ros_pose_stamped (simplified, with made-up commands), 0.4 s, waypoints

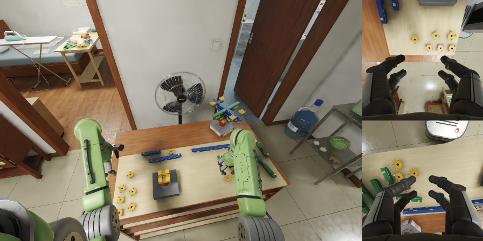R 488 -208 971, -1 0 -100, -16 99 0, 25, tips 18 -21 147, 18 20 147, -18 20 147, -18 -20 147. L 430 365 1042, 0 0 -100, -97 -24 0, 73, tips 18 45 147, 18 -44 147, -18 -45 147, -18 45 147. Base. Head 5 45. Camera 114 7 1681, 71 6 -70, 8 -100 0
right_pose: {position: {x: 0.4876, y: -0.2075, z: 0.9715}, orientation: {x: 0.081, y: -0.997, z: -0.001, w: 0.004}}
right_gripper: {position: 0.0250}
right_thumb: {thumb_x: 0.0184, thumb_y: -0.0206, thumb_z: 0.1468}
right_index: {index_x: 0.0184, index_y: 0.0204, index_z: 0.1468}
right_middle: {middle_x: -0.0184, middle_y: 0.0204, middle_z: 0.1468}
right_ring: {ring_x: -0.0184, ring_y: -0.0204, ring_z: 0.1468}
left_pose: {position: {x: 0.4296, y: 0.3647, z: 1.0422}, orientation: {x: 0.787, y: -0.617, z: -0.001, w: 0.001}}
left_gripper: {position: 0.0731}
left_thumb: {thumb_x: 0.0184, thumb_y: 0.0446, thumb_z: 0.1465}
left_index: {index_x: 0.0184, index_y: -0.0445, index_z: 0.1466}
left_middle: {middle_x: -0.0184, middle_y: -0.0446, middle_z: 0.1465}
left_ring: {ring_x: -0.0184, ring_y: 0.0445, ring_z: 0.1466}
base: {forward: 0.0000, left: 0.0000, turn_left: 0.000}
head: {pan: 0.079, tilt: 0.779}

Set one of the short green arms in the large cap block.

right_pose: {position: {x: 0.5773, y: -0.3166, z: 0.8983}, orientation: {x: 0.160, y: -0.987, z: -0.004, w: 0.003}}
right_gripper: {position: 0.0252}
right_thumb: {thumb_x: 0.0184, thumb_y: -0.0211, thumb_z: 0.1473}
right_index: {index_x: 0.0184, index_y: 0.0207, index_z: 0.1469}
right_middle: {middle_x: -0.0184, middle_y: 0.0207, middle_z: 0.1469}
right_ring: {ring_x: -0.0184, ring_y: -0.0207, ring_z: 0.1469}
left_pose: {position: {x: 0.4301, y: 0.3644, z: 1.0416}, orientation: {x: 0.787, y: -0.617, z: -0.002, w: 0.000}}
left_gripper: {position: 0.0735}
left_thumb: {thumb_x: 0.0184, thumb_y: 0.0448, thumb_z: 0.1465}
left_index: {index_x: 0.0184, index_y: -0.0448, index_z: 0.1466}
left_middle: {middle_x: -0.0184, middle_y: -0.0450, middle_z: 0.1465}
left_ring: {ring_x: -0.0184, ring_y: 0.0449, ring_z: 0.1466}
base: {forward: -0.0001, left: -0.0002, turn_left: 0.000}
